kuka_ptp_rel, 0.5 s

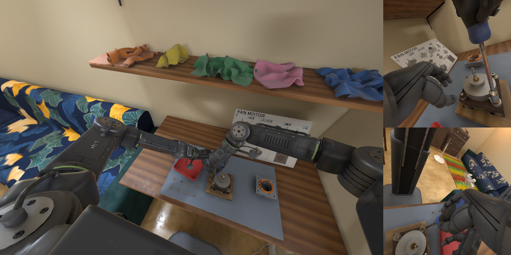R joints 82 22 -101 92 117 -67 -73, 401 7 243, -1 -8 -100, -71 70 -5, 20, tips 12 22 105, 21 53 105, 5 56 105, -8 36 47, -18 35 43. L joints 68 40 -114 92 46 5 42, 480 37 137, -3 -45 -89, -64 70 -33, 26, tips 12 -20 104, 20 -59 106, 5 -58 105, -8 -34 55, -18 -33 50. Torso joints 841. Base. Camera 132 29 753, 66 23 -71, 33 -94 0

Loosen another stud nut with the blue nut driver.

R: PTP_REL {A1 7.14, A2 8.00, A3 -9.66, A4 16.12, A5 -18.77, A6 27.51, A7 51.63}
R: GRIP(4.7)
R: SET_index({index_x 0.2, index_y 1.5, index_z -0.4})
L: PTP_REL {A1 -0.04, A2 0.04, A3 -0.01, A4 -0.01, A5 -0.02, A6 0.08, A7 -0.03}
L: GRIP(25.9)
